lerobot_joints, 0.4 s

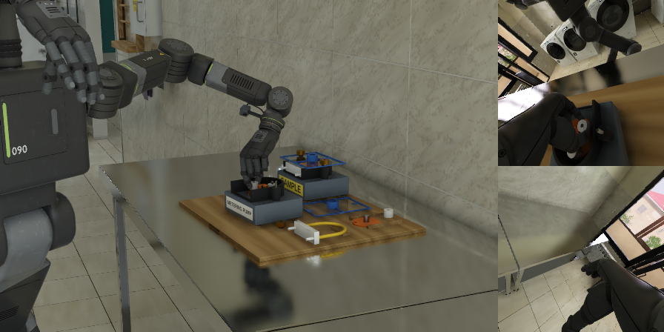R joints 113 42 -66 97 -99 105 -129, 462 -198 451, 0 0 -100, 100 0 0, 96, tips 15 -12 123, 21 106 124, 4 106 125, -13 107 122, -28 104 102. L joints 63 109 -88 83 135 -85 -123, 164 588 93, 0 0 -100, -7 100 0, 8, tips 15 -31 124, 15 -63 125, 7 -45 63, -10 -42 56, -22 -42 51. Torso joints 360. Camera 1436 -937 616, -63 74 -23, 77 64 -2
{"right_j1.pos": 112.6, "right_j2.pos": 42.3, "right_j3.pos": -65.7, "right_j4.pos": 96.9, "right_j5.pos": -99.3, "right_j6.pos": 105.1, "right_j7.pos": -128.9, "right_grip.pos": 100, "right_thumb_x.pos": 14.9, "right_thumb_y.pos": -12.0, "right_thumb_z.pos": 123.1, "right_index_x.pos": 21.1, "right_index_y.pos": 105.6, "right_index_z.pos": 124.2, "right_middle_x.pos": 3.9, "right_middle_y.pos": 106.3, "right_middle_z.pos": 125.3, "right_ring_x.pos": -12.6, "right_ring_y.pos": 106.7, "right_ring_z.pos": 121.6, "right_little_x.pos": -28.2, "right_little_y.pos": 104.4, "right_little_z.pos": 102.2, "left_j1.pos": 63.4, "left_j2.pos": 109.0, "left_j3.pos": -88.5, "left_j4.pos": 82.9, "left_j5.pos": 135.5, "left_j6.pos": -85.5, "left_j7.pos": -122.8, "left_grip.pos": 9, "left_thumb_x.pos": 15.0, "left_thumb_y.pos": -31.1, "left_thumb_z.pos": 123.8, "left_index_x.pos": 15.2, "left_index_y.pos": -63.5, "left_index_z.pos": 124.8, "left_middle_x.pos": 6.8, "left_middle_y.pos": -45.2, "left_middle_z.pos": 62.8, "left_ring_x.pos": -10.4, "left_ring_y.pos": -42.4, "left_ring_z.pos": 55.8, "left_little_x.pos": -22.1, "left_little_y.pos": -42.0, "left_little_z.pos": 50.5, "t1.pos": 360.2}

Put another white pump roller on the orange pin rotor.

{"right_j1.pos": 112.6, "right_j2.pos": 42.3, "right_j3.pos": -65.8, "right_j4.pos": 96.9, "right_j5.pos": -99.3, "right_j6.pos": 105.1, "right_j7.pos": -128.9, "right_grip.pos": 100, "right_thumb_x.pos": 14.9, "right_thumb_y.pos": -12.0, "right_thumb_z.pos": 123.1, "right_index_x.pos": 21.1, "right_index_y.pos": 105.6, "right_index_z.pos": 124.3, "right_middle_x.pos": 3.9, "right_middle_y.pos": 106.3, "right_middle_z.pos": 125.3, "right_ring_x.pos": -12.6, "right_ring_y.pos": 106.7, "right_ring_z.pos": 121.6, "right_little_x.pos": -28.2, "right_little_y.pos": 104.3, "right_little_z.pos": 102.2, "left_j1.pos": 63.3, "left_j2.pos": 108.7, "left_j3.pos": -89.4, "left_j4.pos": 82.6, "left_j5.pos": 135.7, "left_j6.pos": -84.8, "left_j7.pos": -123.5, "left_grip.pos": 0, "left_thumb_x.pos": 16.8, "left_thumb_y.pos": -44.5, "left_thumb_z.pos": 120.0, "left_index_x.pos": 17.1, "left_index_y.pos": -51.0, "left_index_z.pos": 120.5, "left_middle_x.pos": 6.8, "left_middle_y.pos": -45.2, "left_middle_z.pos": 62.7, "left_ring_x.pos": -10.6, "left_ring_y.pos": -42.7, "left_ring_z.pos": 55.8, "left_little_x.pos": -21.7, "left_little_y.pos": -42.0, "left_little_z.pos": 50.4, "t1.pos": 360.2}
